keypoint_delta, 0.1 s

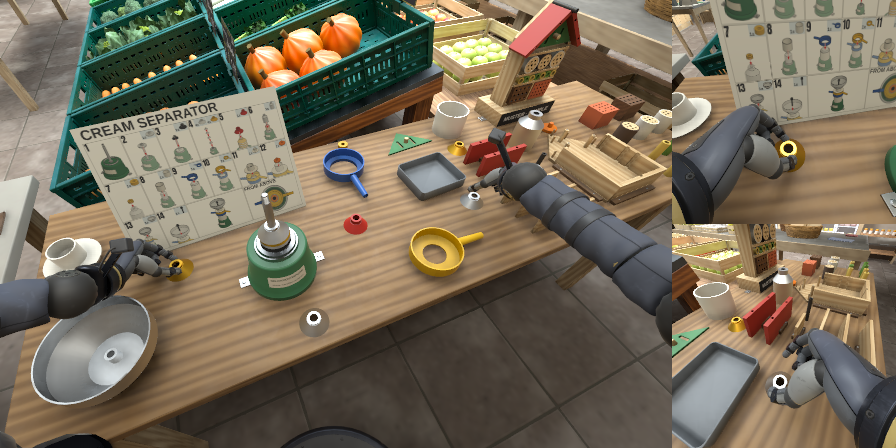R 375 555 594, -30 82 48, 85 0 53, 35, tips 15 12 124, 15 81 125, 7 43 74, -10 40 66, -22 39 60. L -364 597 380, 49 82 30, 52 0 -85, 13, tips 15 -25 124, 16 -62 126, 7 -43 67, -10 -41 60, -21 -40 54. Base. Head 6 50. Camera 1404, 0 77 64, 100 0 0

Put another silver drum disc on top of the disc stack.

R500500500504500502497500497t500500500i500500500m500500500l500500500 L500494500493500511507500489t501495499i501505498m500500500r500500500l500500500 B500500500 E500500
